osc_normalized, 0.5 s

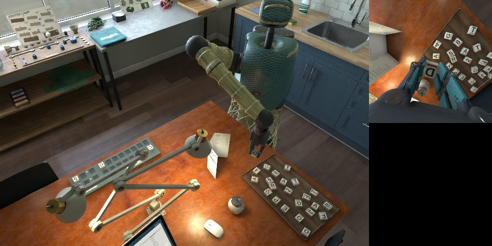R 676 106 243, 1 0 -100, 17 99 1, 29. Base. Camera 1584 134 1301, -64 -30 -71, -40 92 -3

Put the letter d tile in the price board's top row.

[-0.089, -0.790, 0.288, -0.001, 0.001, 0.280, 0.71, 0.000, 0.000, 0.000]
